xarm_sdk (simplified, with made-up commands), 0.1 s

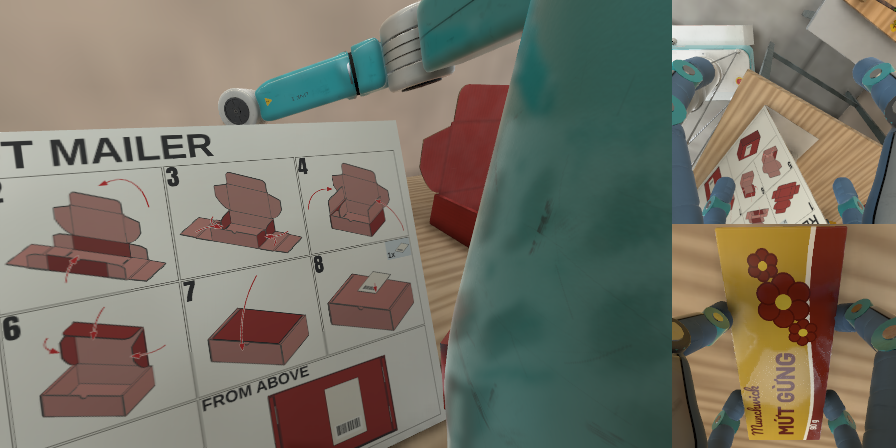R 520 -392 833, 1 0 -100, -91 -41 -1, 80, tips 0 -47 123, 45 0 123, 0 46 123, -46 0 123. L 405 235 1128, 2 -1 -100, 71 71 0, 113, tips 0 63 123, 63 0 123, 0 -63 123, -64 0 123. Base. Head -57 27. Camera 127 -77 1065, 48 -75 -45, -84 -54 0
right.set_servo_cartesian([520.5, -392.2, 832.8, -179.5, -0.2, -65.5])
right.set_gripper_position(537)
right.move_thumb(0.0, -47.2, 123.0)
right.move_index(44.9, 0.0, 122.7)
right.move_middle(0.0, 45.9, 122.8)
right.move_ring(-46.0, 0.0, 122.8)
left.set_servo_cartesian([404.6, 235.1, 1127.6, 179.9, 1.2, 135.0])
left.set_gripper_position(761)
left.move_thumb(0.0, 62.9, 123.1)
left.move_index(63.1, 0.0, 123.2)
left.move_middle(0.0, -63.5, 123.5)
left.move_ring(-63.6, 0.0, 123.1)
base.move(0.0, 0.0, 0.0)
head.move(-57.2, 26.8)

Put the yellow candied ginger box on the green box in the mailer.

right.set_servo_cartesian([485.5, -401.1, 847.3, -179.6, -0.2, -73.5])
right.set_gripper_position(436)
right.move_thumb(0.0, -24.9, 119.0)
right.move_index(11.0, 0.0, 113.0)
right.move_middle(0.0, 10.7, 112.9)
right.move_ring(-11.0, 0.0, 112.9)
left.set_servo_cartesian([404.4, 235.2, 1127.6, 179.9, 1.2, 135.0])
left.set_gripper_position(762)
left.move_thumb(0.0, 63.0, 123.0)
left.move_index(63.4, 0.0, 123.2)
left.move_middle(0.0, -63.3, 123.5)
left.move_ring(-63.8, 0.0, 123.1)
head.move(-57.0, 26.8)
